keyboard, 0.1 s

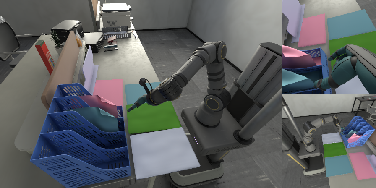R -29 466 402, -79 58 -20, 20 55 81, 39, tips 13 4 105, 13 75 106, 5 36 62. Camera 687, 2 69 72, 100 -2 0

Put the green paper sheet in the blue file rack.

> d6 f12 w3 i3 e2 l1 x1
